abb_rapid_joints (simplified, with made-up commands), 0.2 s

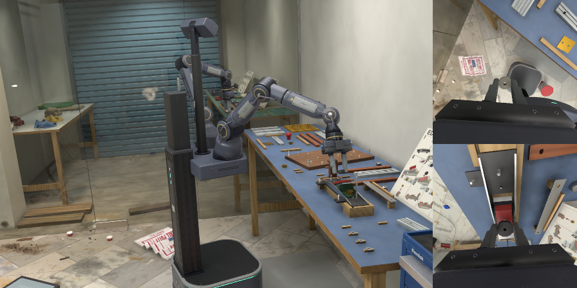R joints 70 33 18 63 -46 56 -114, 280 -783 974, -11 -41 -91, 96 -27 0, 35. L joints -10 -9 -30 110 -25 71 0, 300 393 1074, 1 1 -100, 24 -97 0, 26. Torso joints 532. Base. Camera -734 -2073 1499, 35 91 -24, 93 -37 -6
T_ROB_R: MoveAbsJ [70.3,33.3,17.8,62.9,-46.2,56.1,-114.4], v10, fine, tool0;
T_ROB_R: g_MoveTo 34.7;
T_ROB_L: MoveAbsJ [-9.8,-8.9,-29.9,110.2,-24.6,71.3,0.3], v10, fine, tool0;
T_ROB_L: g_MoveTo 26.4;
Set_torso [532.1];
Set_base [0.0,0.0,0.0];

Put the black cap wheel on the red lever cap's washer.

T_ROB_R: MoveAbsJ [70.5,34.1,17.7,61.9,-46.1,56.0,-115.0], v30, fine, tool0;
T_ROB_R: g_MoveTo 24.8;
T_ROB_L: g_MoveTo 0.0;
Set_base [0.1,0.0,0.0];
